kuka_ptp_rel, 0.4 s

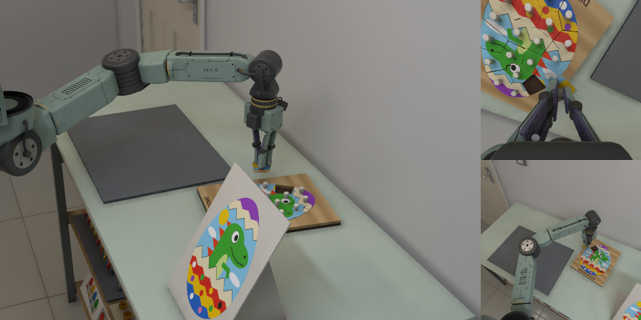R joints -34 101 86 74 -100 -97 113, 827 -39 904, -1 0 -100, -43 90 0, 9. Torso joints 610. Base. Camera 126 -1505 1766, 35 81 -47, 92 -39 2

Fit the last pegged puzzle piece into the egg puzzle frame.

PTP_REL {A1 9.35, A2 -1.00, A3 1.40, A4 -10.76, A5 1.74, A6 -0.04, A7 5.92}
GRIP(0.4)
